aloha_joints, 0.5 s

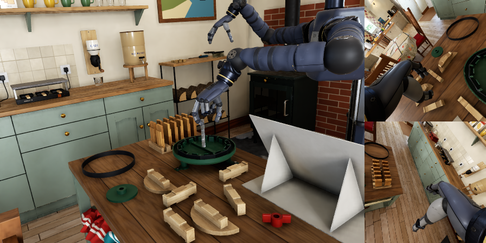R joints 81 57 -43 108 -111 102 -141, 530 -302 490, 0 0 -100, 100 0 0, 96, tips 15 -12 123, 21 106 124, 4 106 125, -13 107 122, -28 104 102. L joints 68 76 -73 113 49 -72 69, 524 405 263, 0 0 -100, -90 -44 0, 44, tips 15 -17 124, 24 -76 125, 7 -76 125, -10 -40 66, -22 -39 60. Torso joints 784. Base. Camera 400 1332 560, 22 -93 -30, -98 -20 -7
[1.179, 1.328, -1.273, 1.976, 0.859, -1.254, 1.196, 0.46, 0.015, -0.017, 0.124, 0.024, -0.076, 0.125, 0.007, -0.076, 0.125, -0.010, -0.040, 0.066, -0.022, -0.039, 0.060, 1.406, 0.990, -0.746, 1.883, -1.935, 1.785, -2.466, 1.00, 0.015, -0.012, 0.123, 0.021, 0.106, 0.124, 0.004, 0.106, 0.125, -0.013, 0.107, 0.122, -0.028, 0.104, 0.102, 0.784, 0.000, 0.000, 0.000]

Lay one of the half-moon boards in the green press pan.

[1.004, 1.432, -1.333, 1.818, 0.763, -0.994, 1.287, 0.45, 0.015, -0.018, 0.124, 0.024, -0.076, 0.125, 0.007, -0.076, 0.125, -0.010, -0.041, 0.066, -0.021, -0.039, 0.060, 1.406, 0.990, -0.746, 1.883, -1.935, 1.785, -2.466, 1.00, 0.015, -0.012, 0.123, 0.021, 0.106, 0.124, 0.004, 0.106, 0.125, -0.013, 0.107, 0.122, -0.028, 0.104, 0.102, 0.784, 0.000, 0.000, 0.000]
